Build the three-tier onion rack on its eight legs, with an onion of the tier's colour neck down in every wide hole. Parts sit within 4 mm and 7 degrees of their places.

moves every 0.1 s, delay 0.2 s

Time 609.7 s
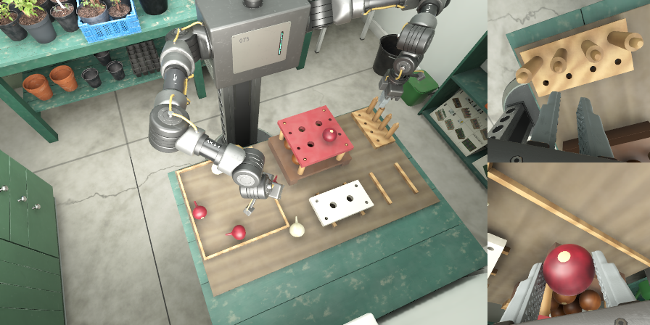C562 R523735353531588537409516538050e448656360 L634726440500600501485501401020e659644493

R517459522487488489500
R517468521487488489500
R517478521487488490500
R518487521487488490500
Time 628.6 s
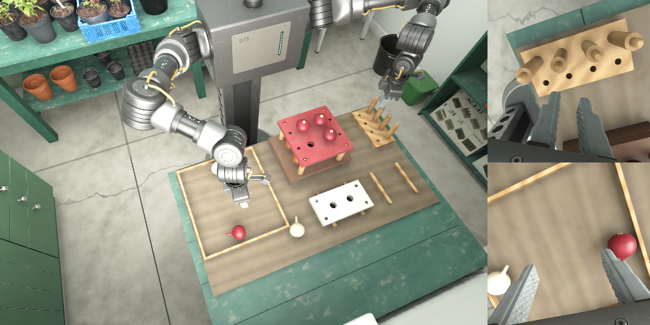C562 R496727340508599507521505402068e439638365 L634726440500600500485501401020e659645493

R500534465494501512500
R501525475496501509500
R501516485497500506500
R501508493
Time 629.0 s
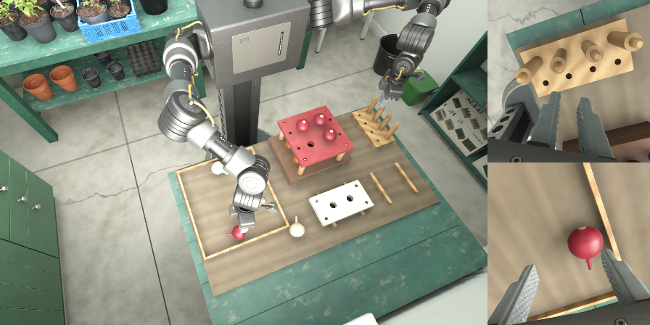C562 R495742324488599499518501402068e461648363 L634726440500600501485501401020e659645493

hold
R500501499
hold
hold
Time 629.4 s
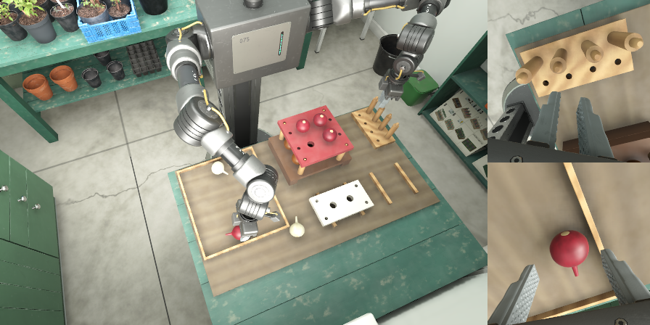C562 R495746320483598497518500402068e468653364 L634726440500600501485501401020e659645493

R499508500
R498516500e499515497
R497522499e500519497
R497523499e498519497
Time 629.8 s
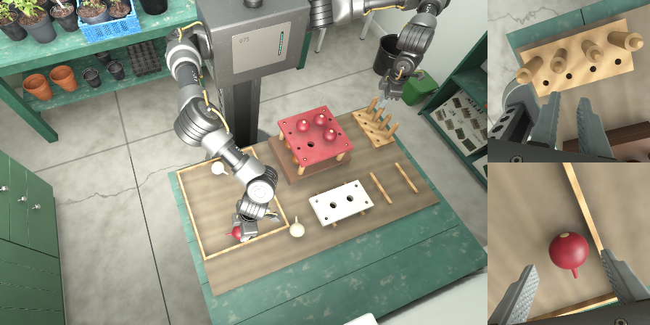C562 R495748320483598497518500402068e468653363 L634726440500600501485501401020e659645493

R497521499500499500500e499515498
R497516500
R498510500
R499506500
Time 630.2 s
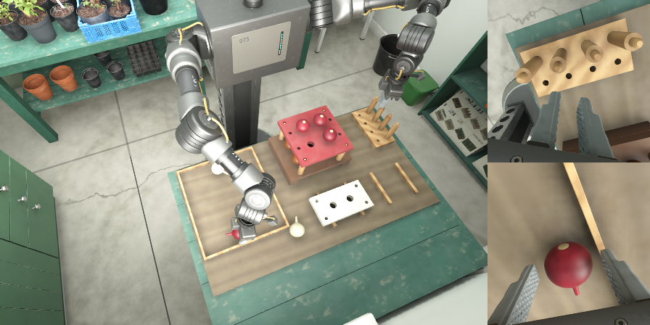C562 R494756319483598497519500402068e468661362 L634726440500600501485501401020e659645493

hold
hold
hold
R500500500500500500477
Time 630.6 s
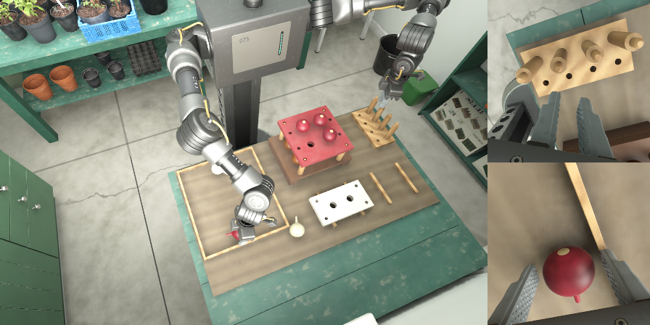C562 R494759319483598497519500402068e468663362 L634726440500600501485501401020e659645493

hold
hold
hold
hold
hold
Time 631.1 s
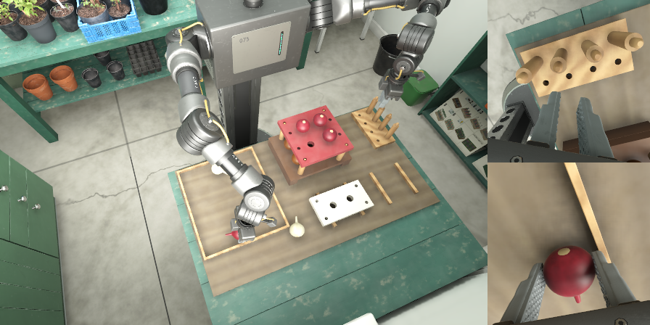C562 R494759319483598497519500402051e468663362 L634726440500600501485501401020e659645493

R500497500500500500493
R500493500500500500504
R501485502500500499500
R504476505501500497500
R508465510502500494500
R514456516504499491500
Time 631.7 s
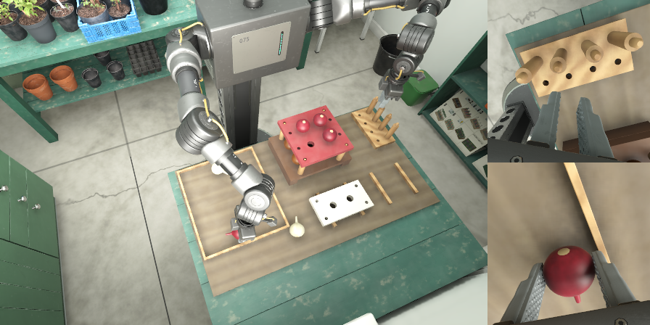C562 R494756319483599497519500402050e467661362 L634726440500600501485501401020e659645493

R519451522505499488500
R524449527506498486500
R527450529506498484500
R528450530507498483500
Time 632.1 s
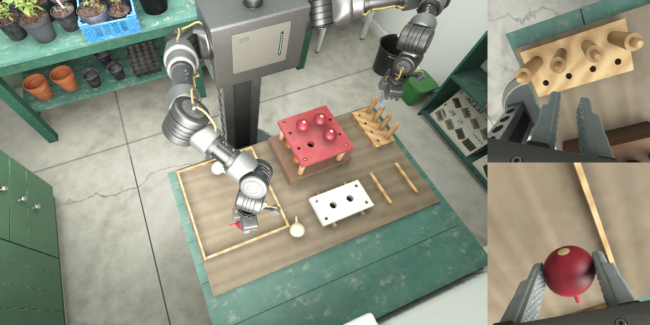C562 R499740325494600500520501402050e459649363 L634726440500600501485501401020e659645493

R527454530507498483500
R527461530507498483500
R528471530506498483500
R528482529506498482500
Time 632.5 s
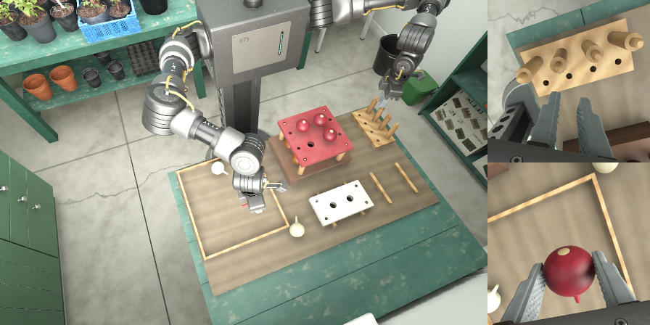C562 R510721336516598509523505403050e447640364 L634726440500600501485501401020e659645493

R527490529506498482500
R527495529506499482500
R527497529506499483500
R527498529506498483500
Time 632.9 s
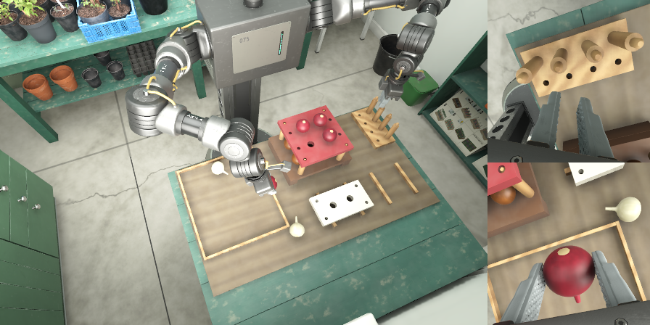C562 R520713348538591517527506404050e437643364 L634726440500600501485501401020e659645493

R527498530506498482500
R527498529505499482500
R526497529505499482500e488528498
R526497529505499482500
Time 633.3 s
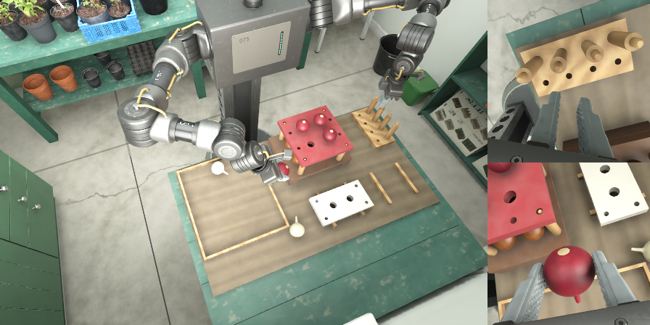C562 R531711360557578524531507405050e431653362 L634726440500600501485501401020e659645493

R526497530505499482500
R526497529505499483500
R526496528505499482500
R525496528505499482500
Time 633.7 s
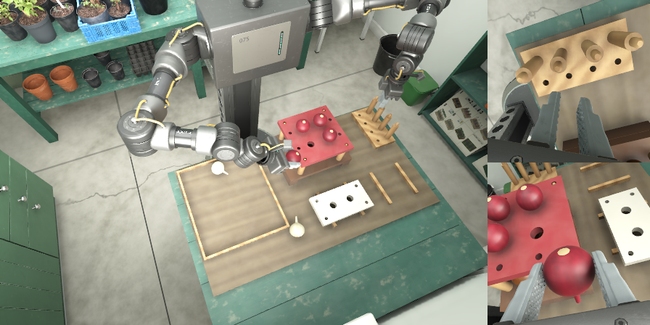C562 R541710371573561530534505406050e428665361 L634726440500600501485501401020e659645493

R525497529505499482500
R524498529504499483500
R523501527504500484500
R519504522504500486500
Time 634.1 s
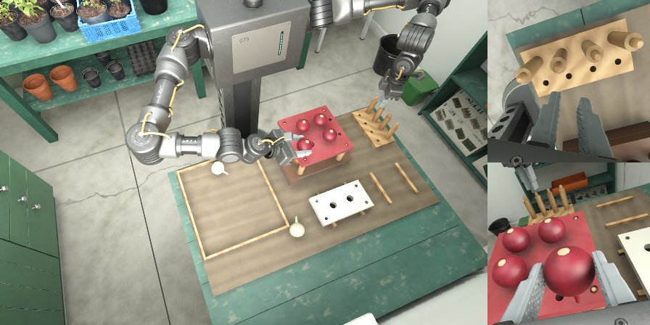C562 R551709382585540534536503407050e429678361 L634726440500600501485501401020e659645493

R515506518503500489500
R510505512502500492500e506520504
R505503506501500495500e503509502
Re501504501
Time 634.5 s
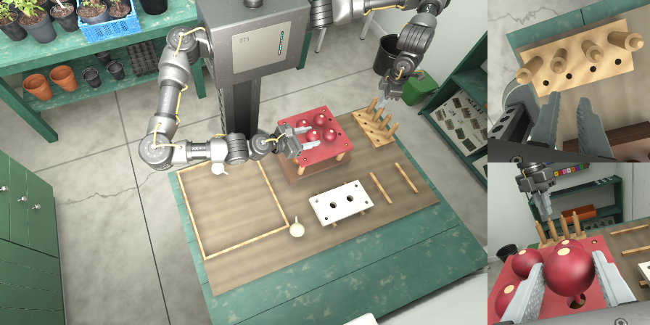C562 R559710392591522536537501407050e433692363 L634726440500600501485501401020e659645493

R500500501
hold
hold
R499507501499500500500
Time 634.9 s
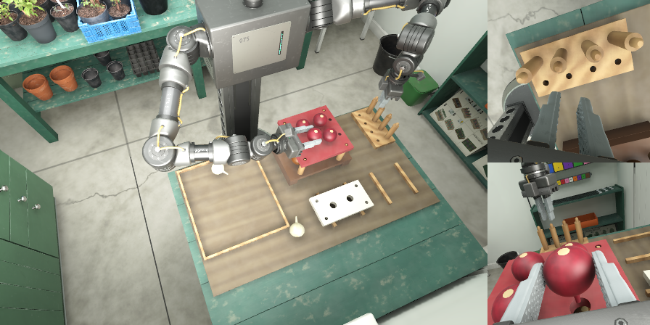C562 R561711393592517536537500407050e434695364 L634726440500600501485501401020e659645493

R499515501
R499520500499500500500
R499519499
R499515500
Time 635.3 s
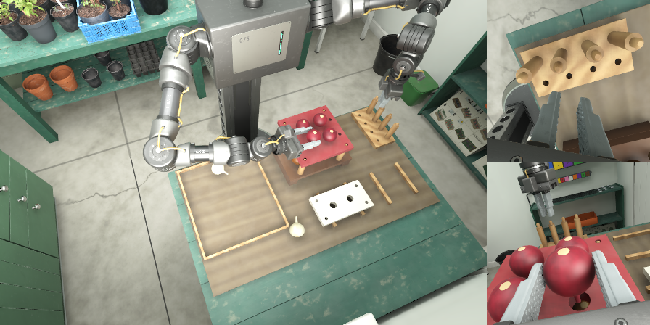C562 R561714394592518536537499407050e434697364 L634726440500600501485501401020e659645493

R500510501
R500505501
R500503500500500500510
R499502500500500501507
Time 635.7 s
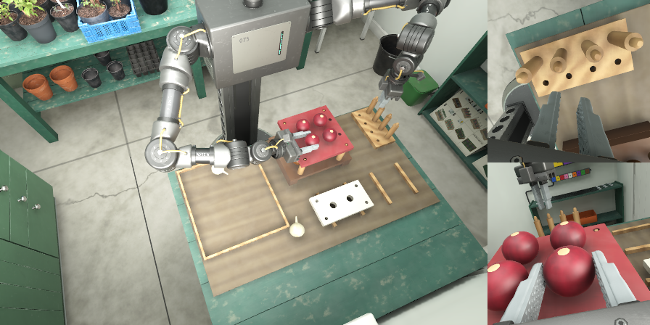C562 R560720393592518536537499407050e433700365 L634726440500600501485501401020e659645493

hold
hold
R500500500
hold
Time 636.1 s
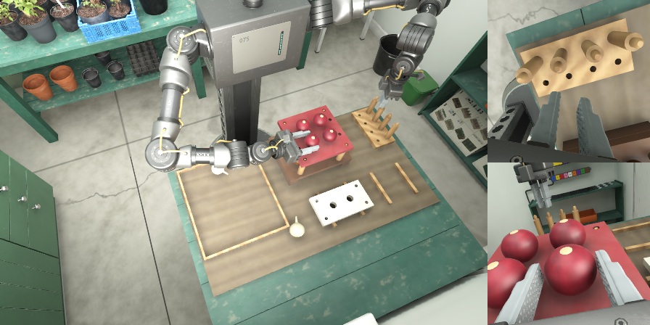C562 R560720393592518536537499407057e433700365 L634726440500600501485501401020e659645493

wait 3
R494496499500500501500 L501499500
R487491497501501503500 L502499501e499495502
R474483494503502506500 L503497502e499493505
R463478492505504508500 L504496503e499494507
R454481491506505511500 L506497505e500497509
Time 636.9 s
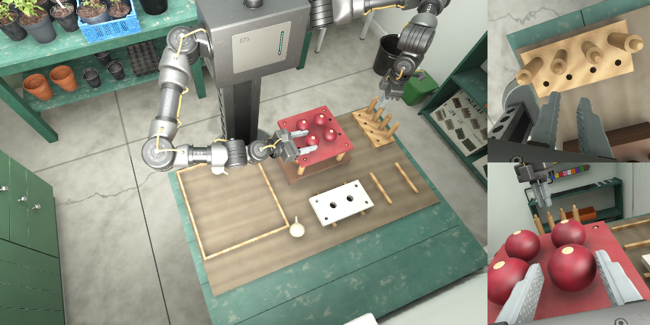C562 R558719393591520536536500407057e431698365 L634726440500600501485501401020e659644494

R451487491506507513500 L508498506e501502509
R452494492507508514500 L509500505e502504508
R453500493507508514500 L510501505500499500500e502505509
R454503493507509513500 L509503505
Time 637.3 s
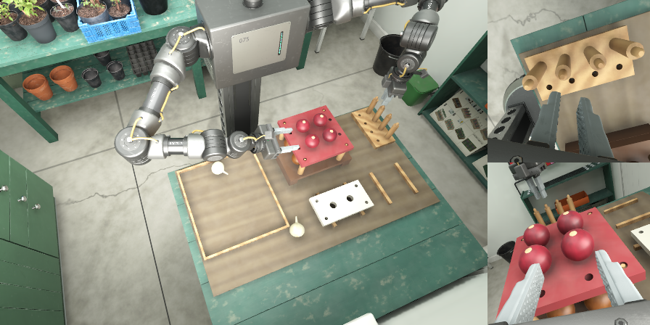C562 R539712389590532530527513405057e416687366 L637725442500600500485500401020e658643497

R454503493507509513500 L507503504
R454502493507510513500e463477519 L504502502
R454502493507510513500 L502501501
R453503492506511512500 L501501501
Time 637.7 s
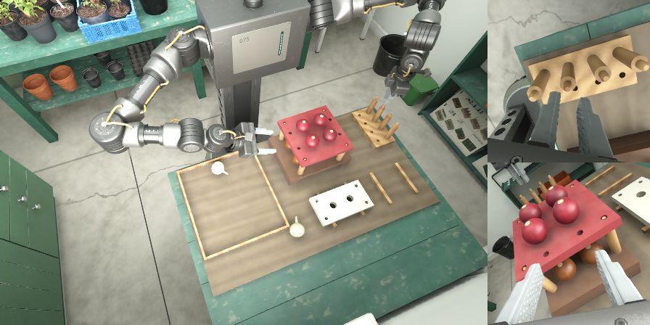C562 R521712386586545522511526404057e400679372 L640726444500600500485500401020e659645500

R454503492506512512500
R453503492506512511500
R453504493506512511500
R454510493505513511500
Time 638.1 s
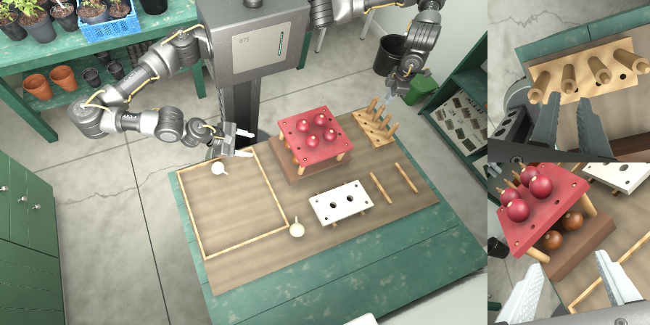C562 R502713383581557513491535407057e386672381 L641727444500600500485500401020e659646500

R454517492504514511500
R454527492504514510500
R454534492504514509500
R459536493503513508500
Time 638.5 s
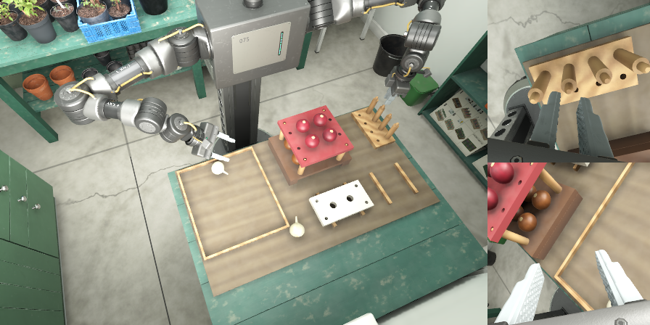C562 R484718380573568503469538413057e374669393 L641727444500600500485500401020e659646500

R466532495503510506500
R476524497502507504500
R485515497501505503500
R493507498
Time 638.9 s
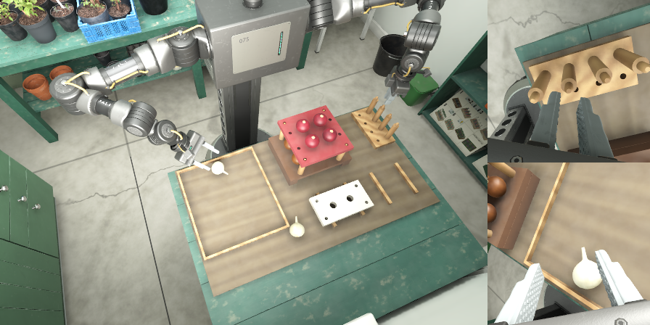C562 R469731377567574496452538421057e366671403 L640726444500600500485500401020e659646500

hold
hold
hold
R500500501 L500506500499500500500
L501513500
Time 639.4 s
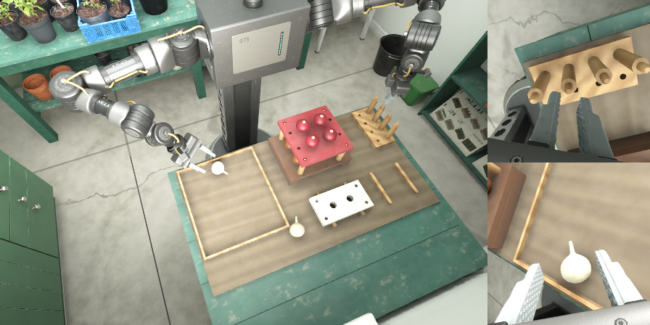C562 R466734377565576494449537423057e364672406 L641727444500600500485500401020e659646500

L501519500
L501520500
L500518500
L500514500
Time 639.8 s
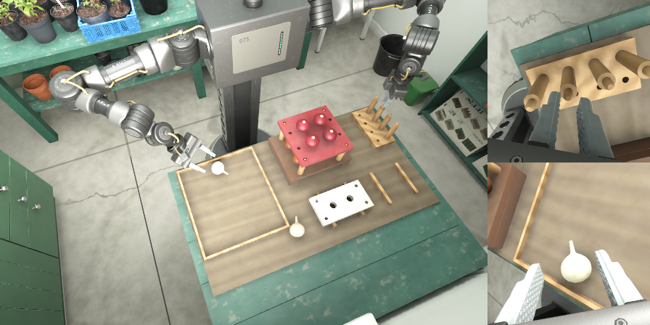C562 R466734377565576494449537423057e364672406 L641731444500600500485500401020e660648500

L500509501
L500505500
L500503500
L500501500
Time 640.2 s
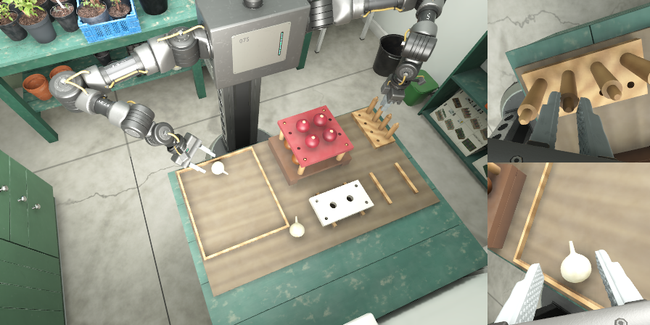C562 R466734377565576494449537423057e364672406 L641737444500600500485500401020e660650499

hold
L500499500500500500481
hold
L500500500
hold
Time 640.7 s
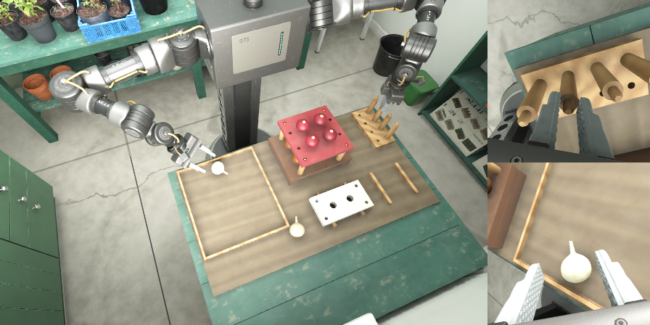C562 R466734377565576494449537423057e364672406 L641737444500600500485500401020e660651499

L500499500
L500496500
L500490500
L500481500e498489503
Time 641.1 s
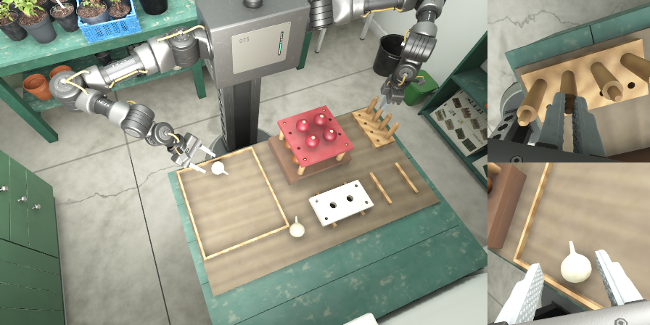C562 R466734377565576494449537423057e364672406 L641737444500600500485500401011e660651499

L499471500
L495461499
L490454497
L482450493e489466493
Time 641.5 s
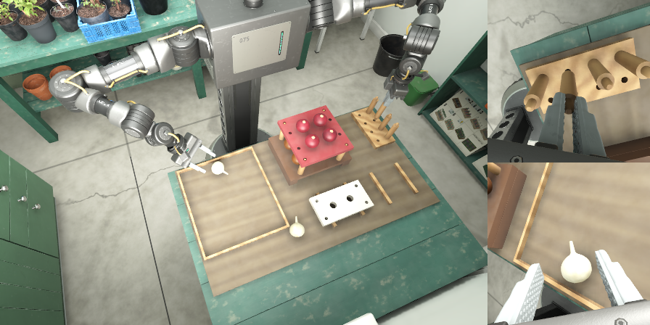C562 R466734377565576494449537423057e364672406 L641730444500600499485499401011e660647500

L475450490e483454489
L468452487e480452485
L464455486e479458483
L462463485
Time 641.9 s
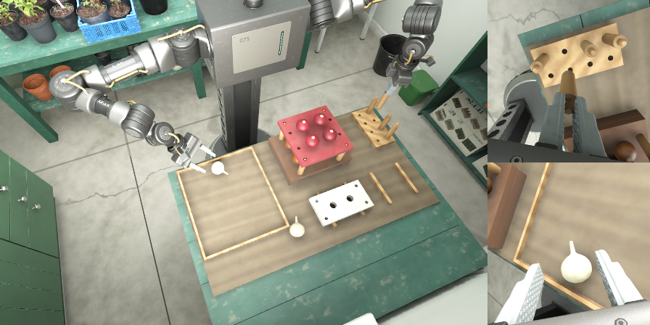C562 R466734377565576494449537423057e364672406 L633709441500600499485499401011e656635498

L462472485
L462483484
L461492484
L461498485e483484473
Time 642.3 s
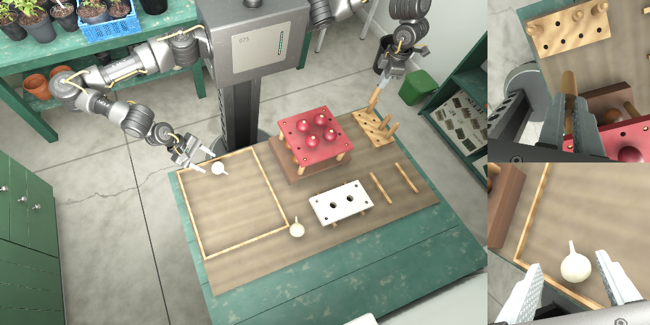C562 R466734377565576494449537423057e364672406 L618695435500600499485500401011e648620491

L461499485
L461500485
L462500485
L462502484
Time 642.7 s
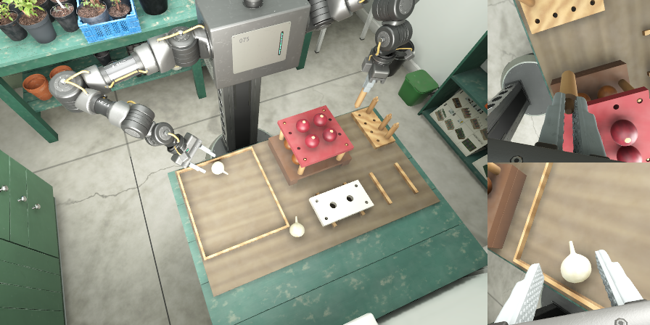C562 R466734377565576494449537423057e364672406 L603694429500600500485500401011e641613480

L463504485e477490470
L466507487500500500500e479494471
L472508489e485501473
L481507492e492505479
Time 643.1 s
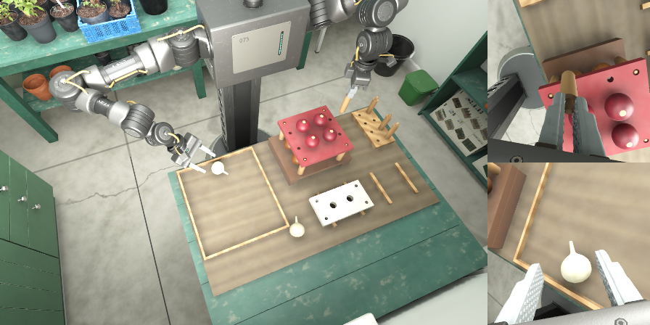C562 R466734377565576494449537423057e364672406 L588695423500600500485500401011e632609467

L489505495
L495503498
hold
hold
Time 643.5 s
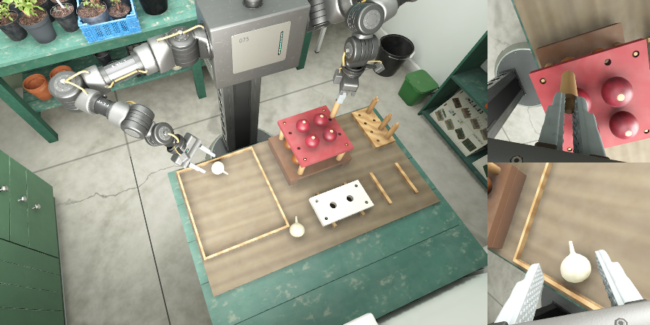C562 R466734377565576494449537423057e364672406 L581698420500600500485500401011e628610459

L500503501
L500507501
L500509501
L500509500
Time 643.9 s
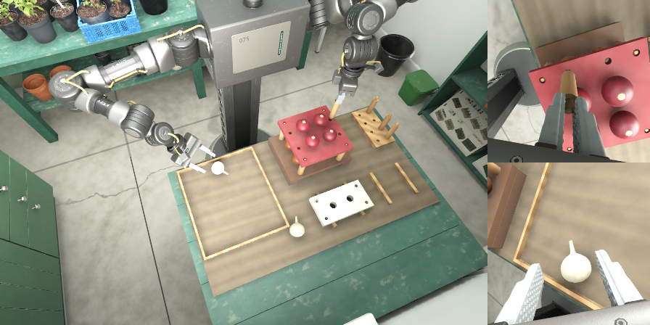C562 R466734377565576494449537423057e364672406 L580699420500600500485500401011e627610458

L500511500
L500513500
L500515501
R501500499 L501516500
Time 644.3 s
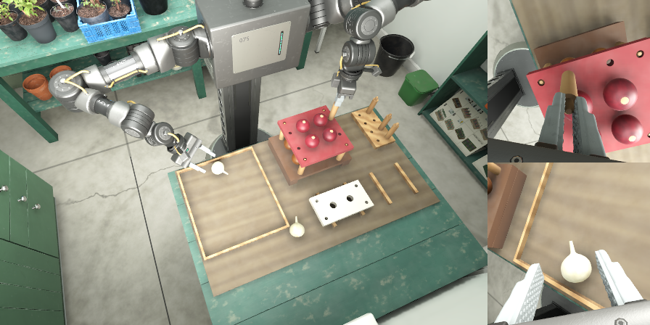C562 R466734377565576494449537423057e364672406 L580702420500600499485499401011e628612456

L502514499
hold
L502510500
hold
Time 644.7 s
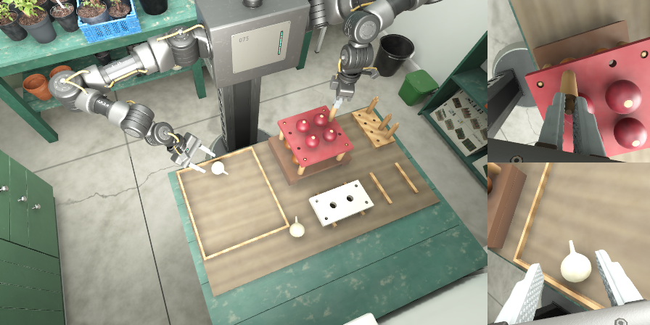C562 R466734377565576494449537423057e364672406 L580704420500600500485500401011e628614454

hold
L501505500
L501501500500500500510
L501500500500500500509
hold
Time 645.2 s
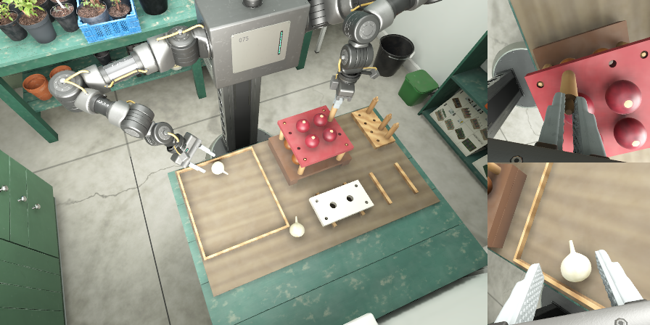C562 R466734377565576494449537423057e364672406 L580704420500600499486499401011e628614454

L500500501
L500499501
L500497500
L500493500
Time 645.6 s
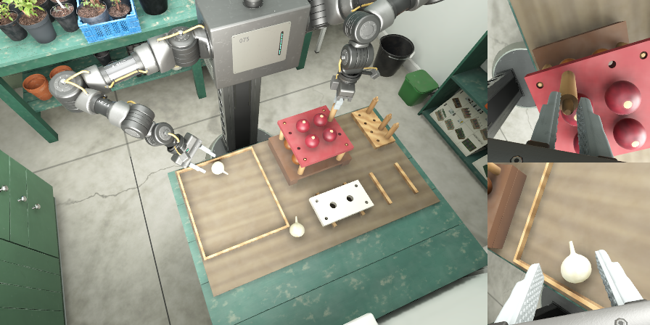C562 R466734377565576494449537423057e364672406 L580704420500600499486499401020e628614454

L500488500
L501485501
L504487503
L508492505e505495514
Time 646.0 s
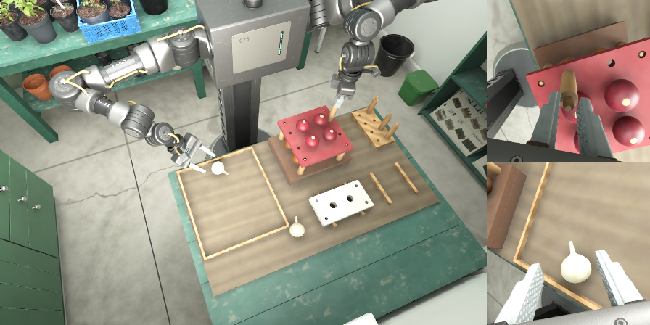C562 R466734377565576494449537423057e364672406 L580702420500600499486500401020e628612456

L515497509e511498518
L522499514
L530500519
L534500522
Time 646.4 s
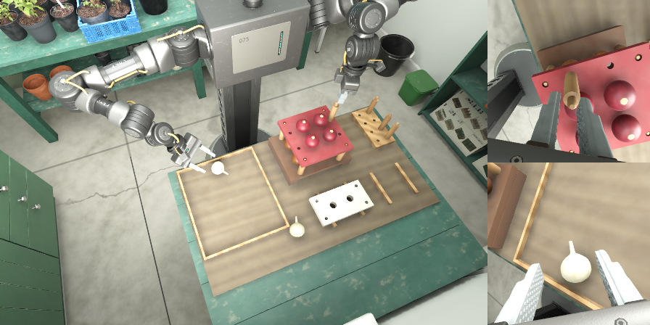C562 R466734377565576494449538423057e364672406 L582698422500600499486499401020e630610461

L536500523
L536500523
L536501522e519510538
L536502522e515506541
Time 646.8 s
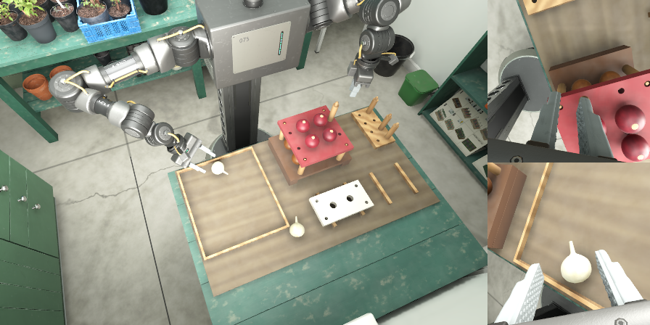C562 R466734377565576494449537423057e364672406 L596698430500600499486499401020e639614473

L536508523e514510538
L536515523e518520533
L536526523e521530529
L537534522e521537527
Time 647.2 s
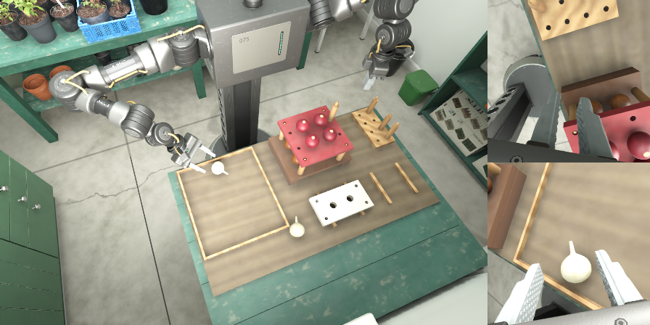C562 R466734377565576494449538423057e364672406 L610699439500600499486499401020e646618489

L537541522501500500500e520542526
L535542522e518543526
L530538520e514539524
L525532517e509532521
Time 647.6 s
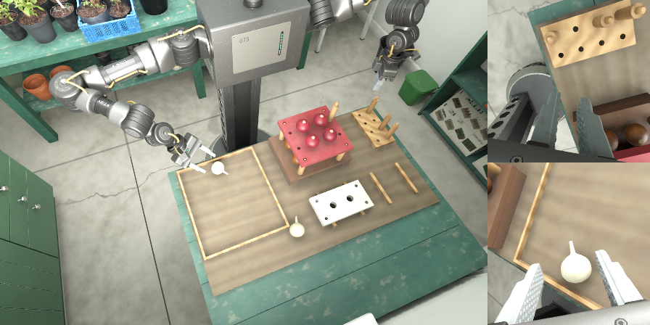C562 R466734377565576494449537423057e364672406 L625712448500600500485499401020e655632501

L518523512
L512515507
hold
L501502501
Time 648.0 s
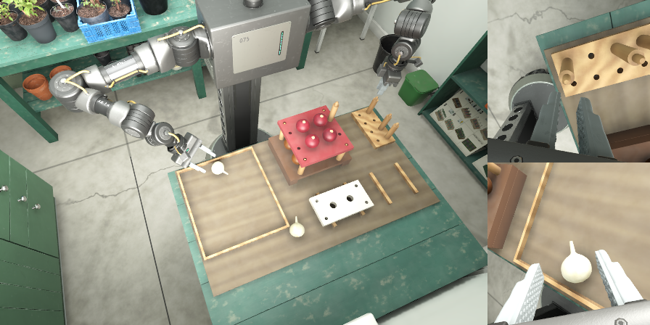C562 R466734377565576494449537423057e364672406 L635725455499600500486500401020e659646509

L500500500
hold
hold
L500506499
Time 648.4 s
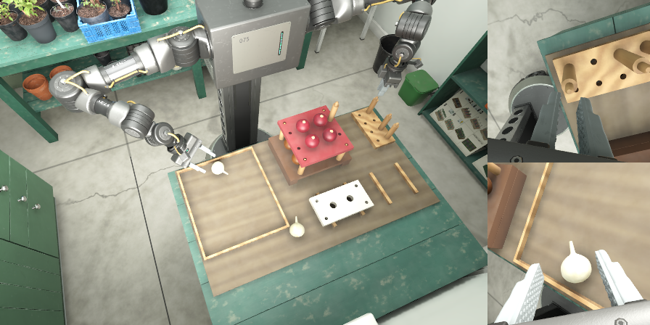C562 R466734377565576494449537423057e364672406 L636727456500600500486500401020e659648510

L501513499
L501519499
L500520500
L500518500
L500514500
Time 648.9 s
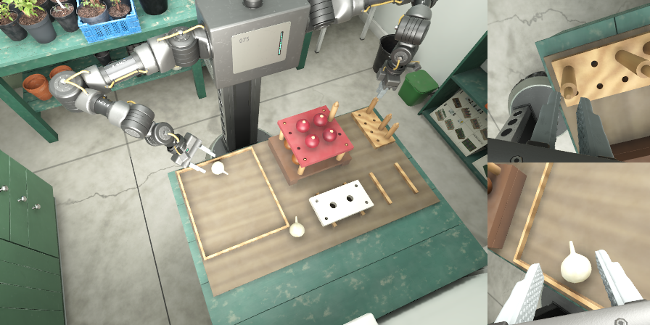C562 R466734377565576494449537423057e364672406 L636731455500600500485500401020e660649509

L500509500
L499505500
L500502500
hold
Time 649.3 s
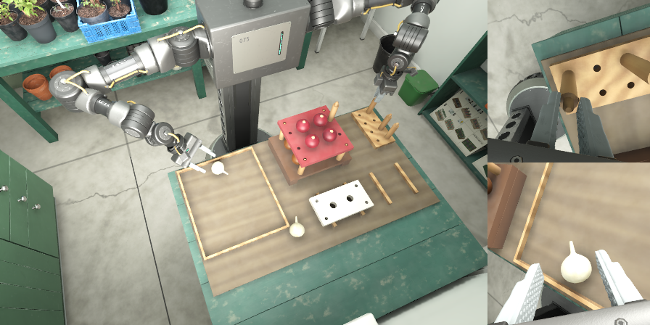C562 R466734377565576494449537423057e364672406 L637737455500600500486500401020e660652508

hold
L500500500500500500481
hold
hold
hold
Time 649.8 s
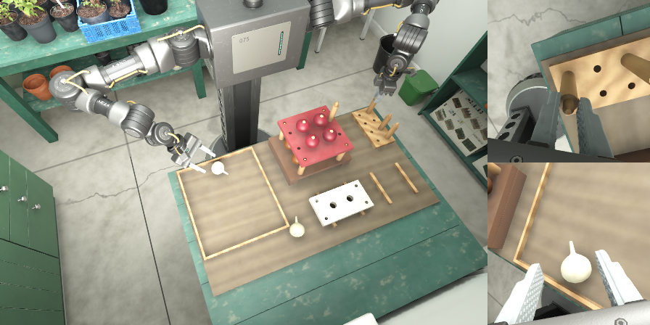C562 R466734377565576494449537423057e364672406 L637737455500600500486500401020e660652508

hold
hold
L500496501
L500490501
L499480500
